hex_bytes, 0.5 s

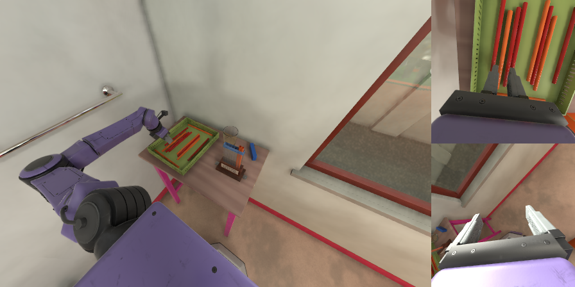R 535 365 -149, 38 81 44, 43 27 -86, 94. L -268 596 547, 17 96 24, 81 0 -59, 23. Base. Head 35 49. Camera 658, 0 75 66, 100 0 0

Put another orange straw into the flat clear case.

8008008008008008000007B17FF905800800800C1D800800800800800
